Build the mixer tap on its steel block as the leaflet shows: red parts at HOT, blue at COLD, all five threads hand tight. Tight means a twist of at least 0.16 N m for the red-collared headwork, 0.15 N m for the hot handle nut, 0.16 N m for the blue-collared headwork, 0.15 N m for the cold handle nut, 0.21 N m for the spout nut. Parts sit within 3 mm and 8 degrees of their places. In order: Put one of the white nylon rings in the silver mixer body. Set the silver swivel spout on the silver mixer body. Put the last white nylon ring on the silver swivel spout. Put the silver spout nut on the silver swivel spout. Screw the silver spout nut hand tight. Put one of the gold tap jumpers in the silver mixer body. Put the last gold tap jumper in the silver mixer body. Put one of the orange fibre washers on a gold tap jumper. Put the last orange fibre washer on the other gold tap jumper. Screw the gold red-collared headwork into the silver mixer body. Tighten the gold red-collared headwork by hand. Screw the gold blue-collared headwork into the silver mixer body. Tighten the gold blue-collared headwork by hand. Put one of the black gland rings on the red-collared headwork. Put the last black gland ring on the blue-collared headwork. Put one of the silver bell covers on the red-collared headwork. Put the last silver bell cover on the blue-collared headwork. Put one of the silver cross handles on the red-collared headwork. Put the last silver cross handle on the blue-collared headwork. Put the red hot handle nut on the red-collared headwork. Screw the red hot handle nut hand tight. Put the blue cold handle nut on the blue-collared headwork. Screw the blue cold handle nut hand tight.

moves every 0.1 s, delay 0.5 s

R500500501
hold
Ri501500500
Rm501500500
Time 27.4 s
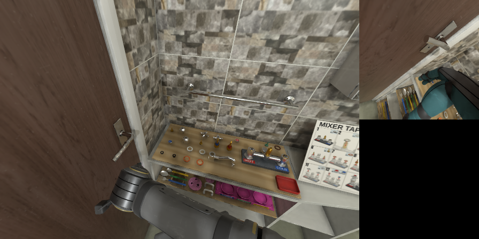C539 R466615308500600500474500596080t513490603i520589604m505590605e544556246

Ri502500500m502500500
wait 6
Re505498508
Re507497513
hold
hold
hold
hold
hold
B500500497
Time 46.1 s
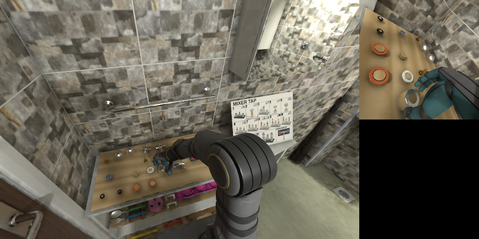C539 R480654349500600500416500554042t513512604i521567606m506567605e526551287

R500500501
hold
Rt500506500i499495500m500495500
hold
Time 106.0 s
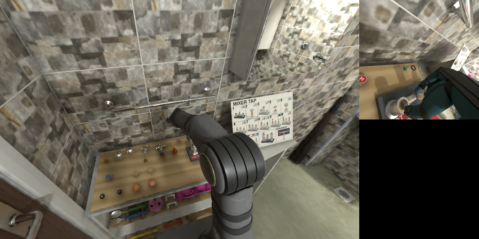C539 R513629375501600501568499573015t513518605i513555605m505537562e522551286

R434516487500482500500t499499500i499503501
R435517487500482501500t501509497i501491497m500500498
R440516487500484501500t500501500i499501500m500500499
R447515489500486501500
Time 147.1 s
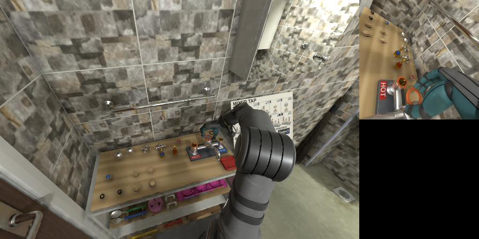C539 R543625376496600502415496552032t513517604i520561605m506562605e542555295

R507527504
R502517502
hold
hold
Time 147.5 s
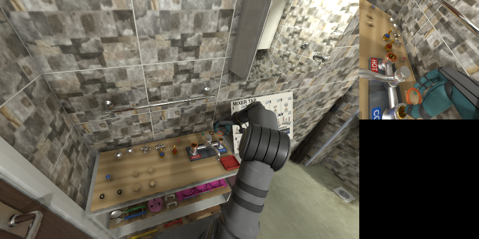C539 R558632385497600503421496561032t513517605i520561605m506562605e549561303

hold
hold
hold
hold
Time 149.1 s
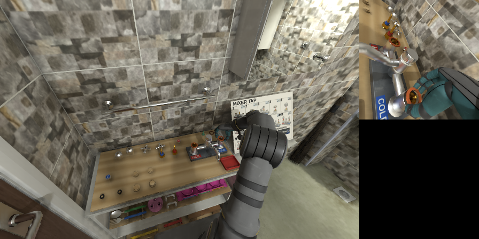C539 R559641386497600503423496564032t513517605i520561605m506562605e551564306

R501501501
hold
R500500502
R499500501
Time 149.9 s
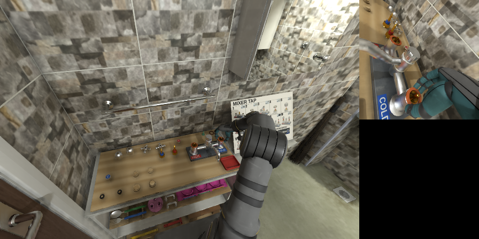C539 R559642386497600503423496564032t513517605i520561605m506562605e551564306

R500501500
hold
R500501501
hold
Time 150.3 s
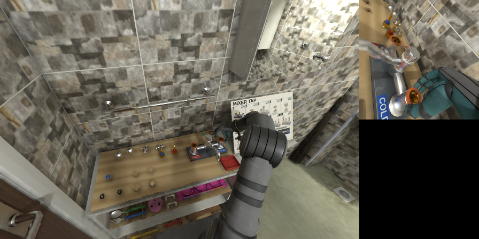C539 R559642386497600503423496564032t513517605i520561605m506562605e551564306

hold
Rt499504499m500499500
hold
hold
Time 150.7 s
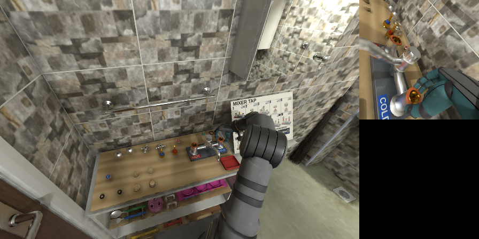C539 R559642386497600503423496564032t513517605i520561605m506562605e551564306

Rt500502500i500499500m500499500
R500499500t501500500i500499500m500499500
R500498500t501499500i500501500m500501500
Rt501498500i500502500m500502500
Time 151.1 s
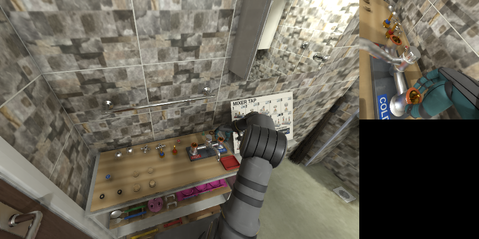C539 R559643386497600503423496564032t513517605i520561605m506562605e551565307

R500498500t500498500i500503500m500503500
R500496500t500497500i500503500m500503500
R500492500t500495500i500505500m500504500
R500486500
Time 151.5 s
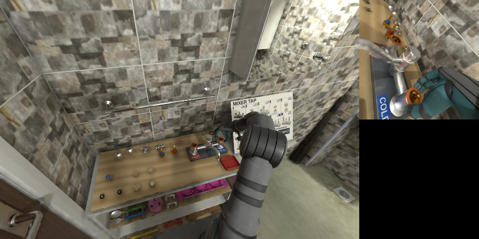C539 R559642386497600503423496564034t513516605i520562605m506563605e551564307

R498477500500496500500
R493468499500491500500
R480462497500486500500t499500500
R467462495500482500500
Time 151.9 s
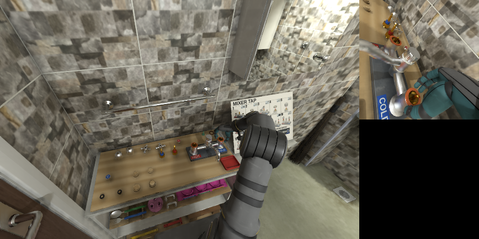C539 R559641386497600503423496564040t513513605i520565605m506566605e551564306

R452471492499479499500
R442482491499477499500
R436494489499476499500
R434503489499476499500
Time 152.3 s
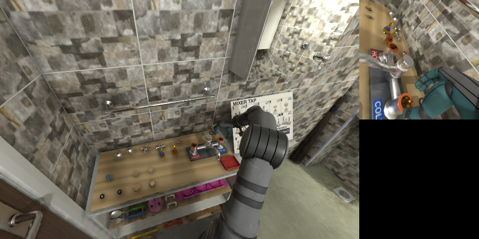C539 R557632385497600503418496557045t513510605i520568605m506568605e549562305

R434509489499476499500
R435514489500476500500
R435517489500476500500
R436520489500476500500
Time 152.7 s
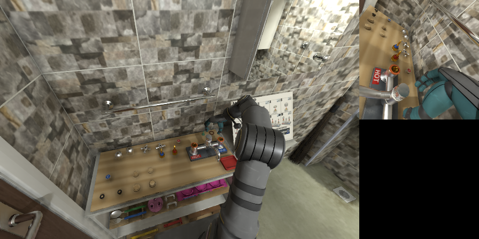C539 R540625383498600501407497535045t512510605i520568605m506568605e544560303

R439523489500476499500
R445527490500477499500
R457531493500480499500
R470534495500485500500
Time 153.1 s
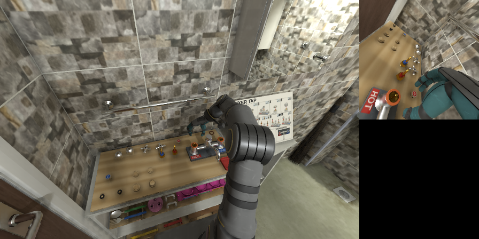C539 R518629379499600501400498509045t512510605i520568605m506568605e539560305

R484532497500491500500
R493527499
R498518500500498500500
hold
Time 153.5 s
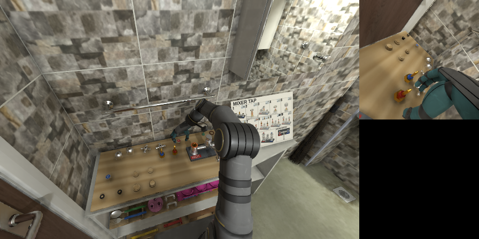C539 R500637376500600500402500482045t512510605i520568605m506568605e534564311

hold
hold
hold
R501505500
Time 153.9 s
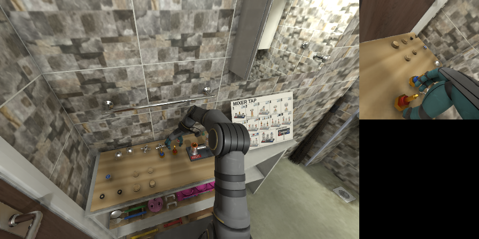C539 R495647375500600500403500474045t512510605i520568605m506568605e533568315

R501511499
R501517499
R501520500500499500500
R501519500
R501515500
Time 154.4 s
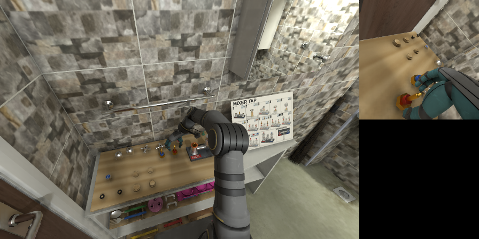C539 R495648375500600500403500474045t512510605i520568605m506568605e533569315

R500509500
hold
R500501500
hold
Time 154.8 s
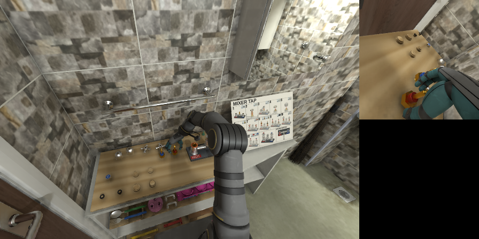C539 R496654375500600500404500473045t512510605i520568605m506568605e534571317

hold
Rt500505500i500495500m500495500
hold
Rt500505500i500495500m500495500
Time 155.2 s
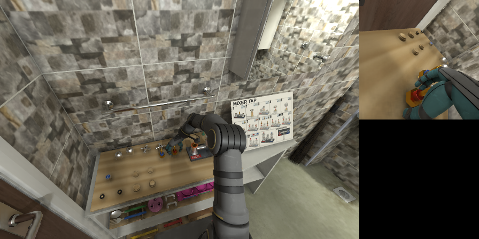C539 R496656375500600500404500473045t512510605i520568605m506568605e534572318

Rt500505500i500495500m500495500
Rt500505500i500495500m500495500
Rt500505500i500495500m500494500
Rt500505500i500495500m500494500
Rt500505500i499500500m500499500
Rt500501500i500499500m500498499
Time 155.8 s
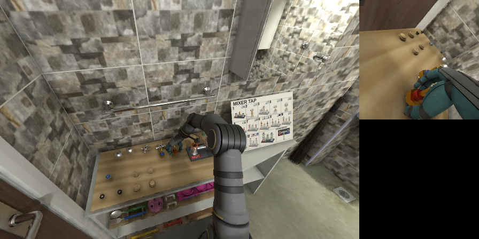C539 R496656375500600500404500473035t512515605i520563605m506563605e534572318

Rt501506498i499497499m500496498
Rt501510497i499493498m499492497
Rt501514496i499492498m499491497
R501496500
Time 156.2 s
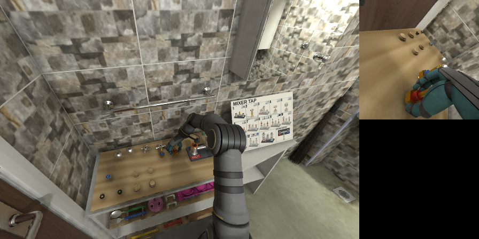C539 R495656375500600500404500473025t513520605i520558606m506558606e534572318

R501491500
R502483500500502500500t501512497
R504476500500505500500
R511470500500510500500
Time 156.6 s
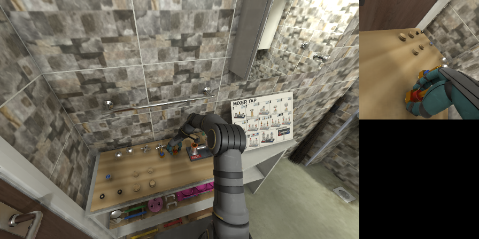C539 R496656375500600500404500473023t513522604i520558605m505558605e534572318

R519465501500515500500
R527464500500519500500
R533465500500521500500
R537467500500522500500
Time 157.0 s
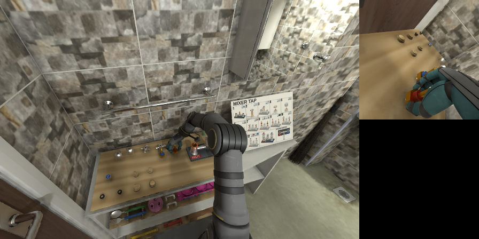C539 R496652375500600500403500475023t513521604i520558605m505557605e534570316

R540469501500523500500
R539473500500521500500t500513497m500493498
R538479500500519500500
R531489500500514500500
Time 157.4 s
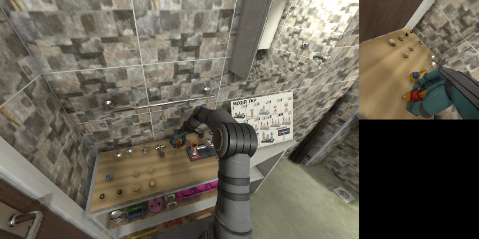C539 R503641375500600500400500494023t513521604i520557605m505557605e536562308

R522500501
R512505501
R505505500
R502503500
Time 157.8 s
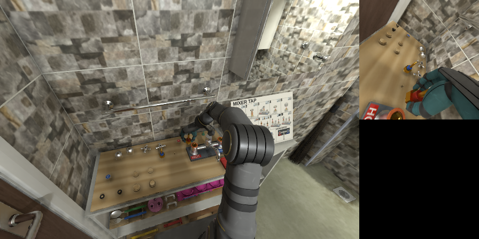C539 R518631375500600501402500520023t513521604i520557605m505557605e538557300

R501501500
hold
hold
hold
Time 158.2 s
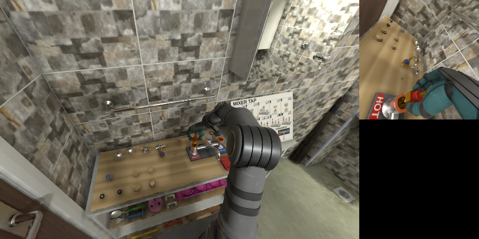C539 R522632375500600501403500525023t512521604i520557605m505557606e539557299

R499501500
R498502500
R498503500
R499504500
hold
R500502500
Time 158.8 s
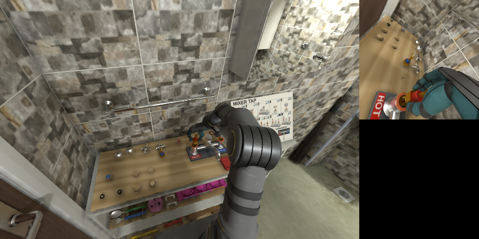C539 R522633375500600501403500525023t512521604i520557605m505557606e539557299

R500501500
R501501500
R501501500
R501501501
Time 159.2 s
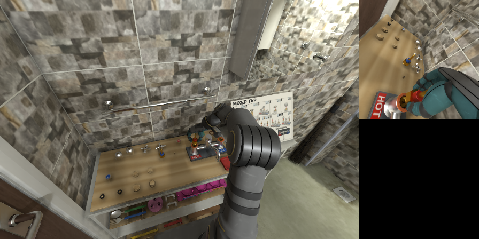C539 R521634375500600501403500525023t512521604i520557605m505557606e539557300

hold
R500501502
R500501501
R500501500
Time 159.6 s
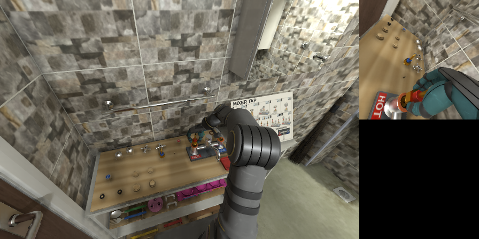C539 R522634375500600501403500525023t512521604i520557605m505557606e539557300

R500502499
R500504500
R500505500
R500506500t499513497
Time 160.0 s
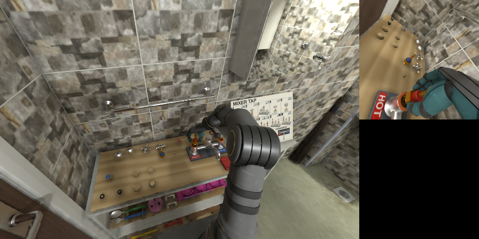C539 R522635375500600501403500525023t512521604i520557605m505557606e540557300

R500506500
R500505500
R500504500
hold
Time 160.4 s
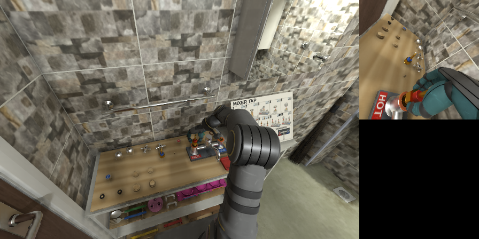C539 R522636375500600501403500525023t512521604i520557605m505557606e540557301

hold
Rt501513496i500495499
hold
hold
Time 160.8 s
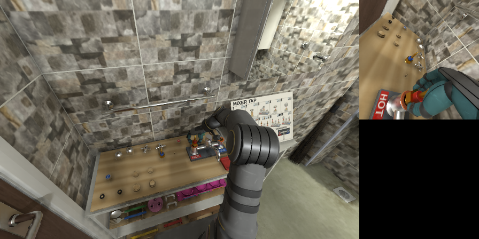C539 R521638375500600500403500525023t511521605i520557605m505557606e540558301

R500500501500514500500
R500500501500529500500
R500500501500546500500
R500500501500558500500
R500500501500561501500t502514497i499495499
R501500501500559500500
R501500501500548500500
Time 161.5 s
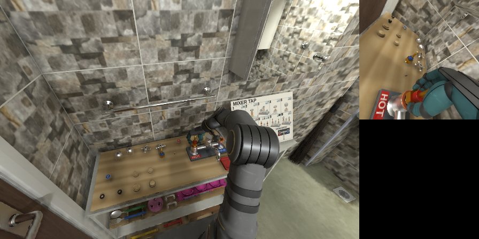C539 R521638375500600501405500532023t511521604i521557605m505557606e539556299

R500500501501530500500
R500500501
hold
R500500501500502500500
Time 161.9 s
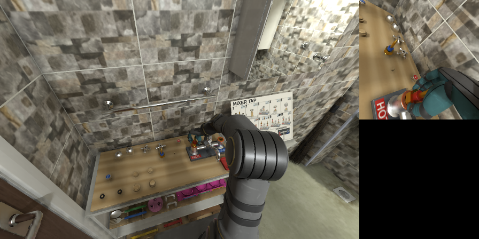C539 R521638375500600500449501586023t511521604i520557605m505557606e534551288

hold
hold
hold
R501500501t502511498i499496499m500494498
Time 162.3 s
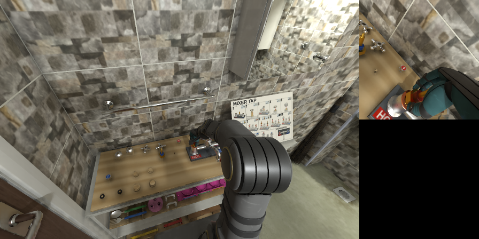C539 R521638375500600500472500596023t512521604i520557605m505557606e532550285

Rt501504499i500498499m500498499
R500500503t500499500i500501500m500501500
R499500504
R496500505t500499500i500502500m500502500
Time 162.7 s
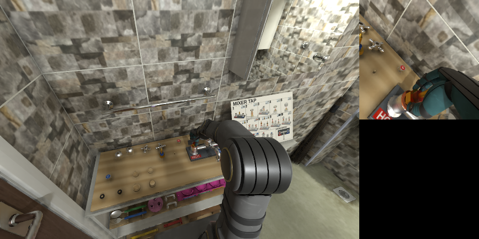C539 R521638376500600500474500596024t512521605i520557605m506557606e531550284

R491500506t500499500i500503500m500503500
R485500506t500498500i500505500m500506500
R481500504t502500499m500504500
R482501494
R487500484t503505499
R498500477
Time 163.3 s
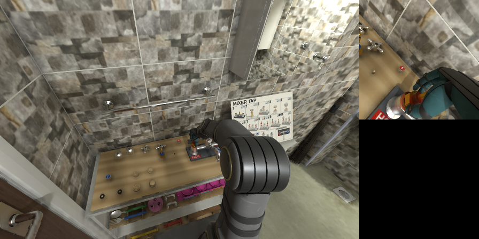C539 R520638377500600500474500596031t511515605i520559605m506559606e531550286

R509500479t500501501
R516500491
R520500503
R521500510
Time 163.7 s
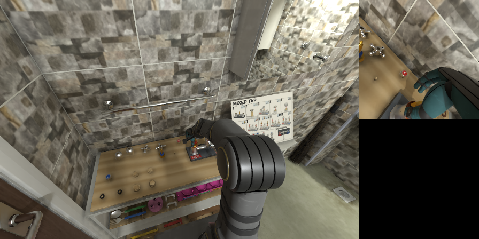C539 R515638374500600500474500596035t513515604i520563605m506563606e530550285

R525500511
R527501506m498495499
R527500503m498494499
R521501508500500500500m499497499
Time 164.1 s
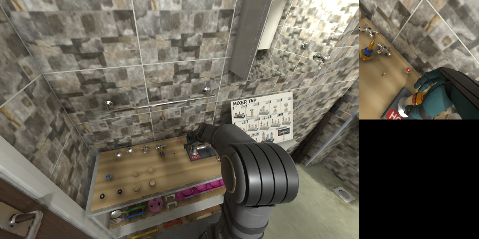C539 R518638371500600500473500596036t513515605i520563605m506565606e531549281

R513501517i498494500m501500500
R500501522i498494500m501501500
R490500521i500499500
R483500509m500501500
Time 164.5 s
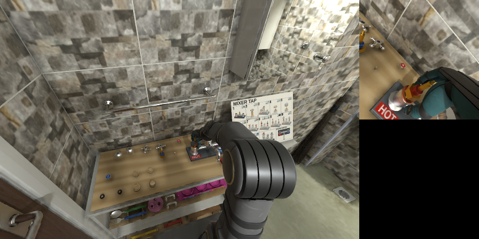C539 R527638374500600500474500596037t513515605i521568606m505562605e532550283

R481500498
R480499492
R479499492
R477500495t503501500
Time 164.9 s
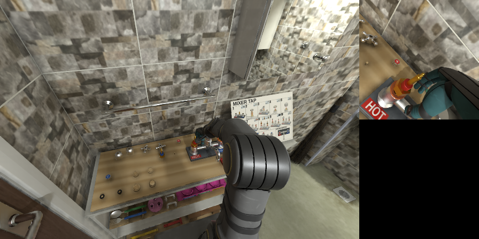C539 R528639379500600500473500596034t513515605i519562605m506563605e533551288

R476500498t506504499
R480500492
R487500483t505507499
R499500477t501503500
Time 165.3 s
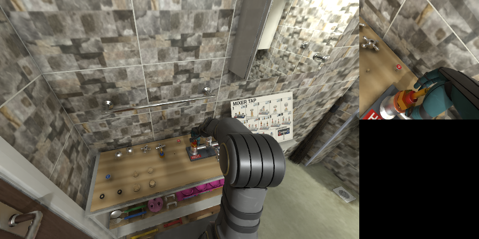C539 R522639378500600500473500596038t508513605i520563605m506563605e531551287

R509500478t499500500
R516500491
R519500504
R521500511
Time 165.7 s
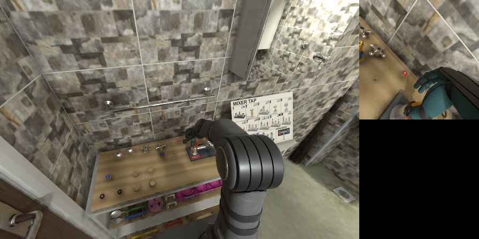C539 R515639376500600500473500596034t514516604i520563605m506563605e530550285

R525500511
R527501505m499496499
R527500502m499495499
R522500508
